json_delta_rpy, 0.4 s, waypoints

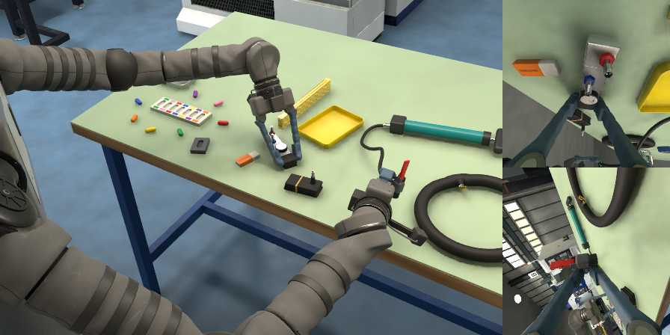R 741 -131 110, 66 69 -30, -35 -7 -93, 11. L 654 141 21, -1 -54 -84, 100 -2 0, 31. Camera 164 -892 915, 28 73 -63, 91 -41 -8

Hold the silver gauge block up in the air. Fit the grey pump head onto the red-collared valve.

{"right": {"position": {"x": 0.5, "y": -1.1, "z": 0.9}, "rotation": {"roll": -0.2, "pitch": -1.4, "yaw": 0.4}, "grip": 0.00}, "left": {"position": {"x": 0.0, "y": 0.0, "z": -1.0}, "rotation": {"roll": 0.2, "pitch": 0.1, "yaw": 0.1}, "grip": 0.34}}
